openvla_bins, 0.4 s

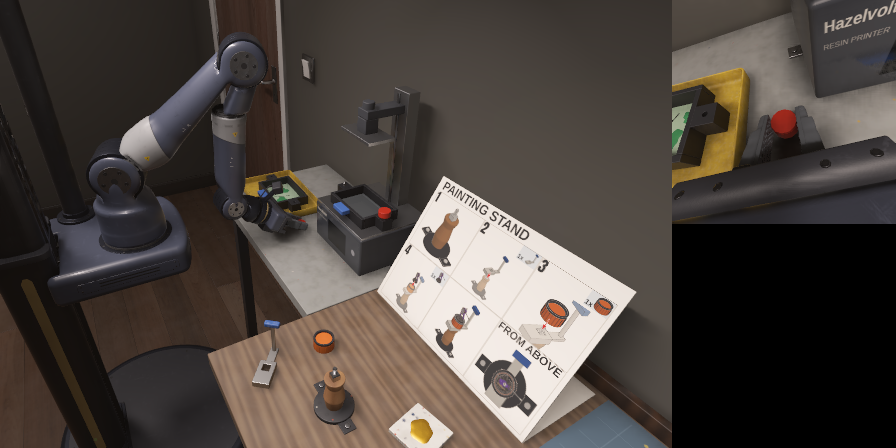R -101 -3 1255, 70 22 68, 54 46 -70, 28. Base. Camera 699, 2 -84 -54

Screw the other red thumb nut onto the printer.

128 96 99 129 115 121 54 128 128 128
